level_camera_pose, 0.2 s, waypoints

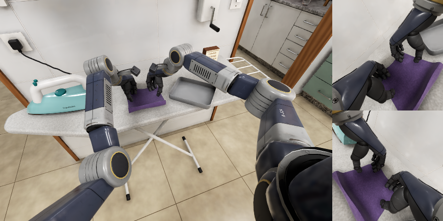R -53 479 564, -10 99 -13, -66 3 75, 36, tips 15 21 124, 21 72 125, 4 72 125, -13 73 121, -28 75 109. L -150 478 533, 15 99 -4, -9 -3 -100, 36, tips 15 -21 124, 21 -73 125, 4 -72 125, -13 -73 122, -28 -75 110. Camera 1376, 0 74 68, 100 0 0
R487620391490599487434503575036t500500500i500500500m500500500r500500500l500500500 L462619383515599496491497400036t500500500i500500500m500500500r500500500l500500500

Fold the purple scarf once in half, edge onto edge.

R487618391490599487434503575036t500500499 L463618383515599495491497400036i500499500
